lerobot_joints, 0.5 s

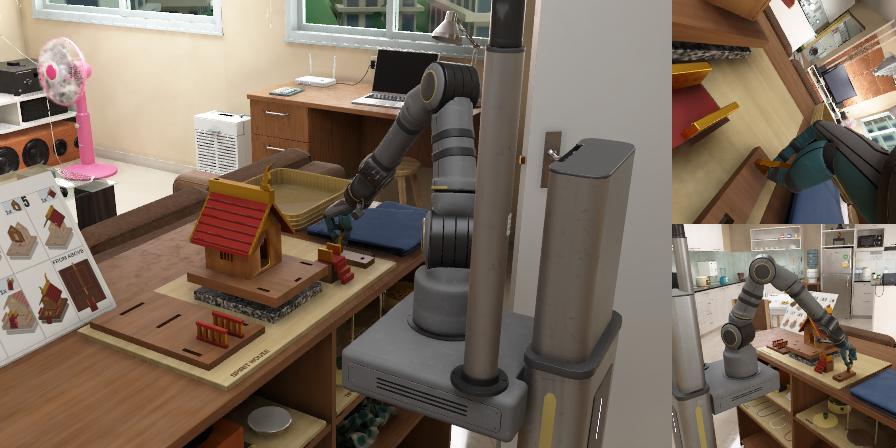R joints 65 20 28 122 52 7 -94, 430 -240 57, 0 -21 -98, 100 -2 0, 0, tips 13 30 104, 15 45 106, 5 37 56. Torso joints 539. Base. Camera -419 1183 728, 48 -80 -36, -86 -52 0
{"j1.pos": 65.0, "j2.pos": 20.1, "j3.pos": 28.4, "j4.pos": 121.9, "j5.pos": 52.1, "j6.pos": 7.4, "j7.pos": -94.1, "grip.pos": 0, "thumb_x.pos": 13.1, "thumb_y.pos": 29.7, "thumb_z.pos": 104.2, "index_x.pos": 15.0, "index_y.pos": 45.2, "index_z.pos": 105.9, "middle_x.pos": 5.4, "middle_y.pos": 36.6, "middle_z.pos": 55.8, "t1.pos": 539.1, "forward.pos": 0.0, "left.pos": 0.0, "turn_left.pos": 0.0}

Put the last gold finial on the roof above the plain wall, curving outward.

{"j1.pos": 52.7, "j2.pos": 9.4, "j3.pos": 15.2, "j4.pos": 119.0, "j5.pos": 38.3, "j6.pos": 19.8, "j7.pos": -76.0, "grip.pos": 0, "thumb_x.pos": 13.6, "thumb_y.pos": 40.0, "thumb_z.pos": 100.9, "index_x.pos": 16.1, "index_y.pos": 32.4, "index_z.pos": 100.9, "middle_x.pos": 5.4, "middle_y.pos": 36.6, "middle_z.pos": 55.1, "t1.pos": 539.2, "forward.pos": -0.1, "left.pos": 0.0, "turn_left.pos": 0.0}
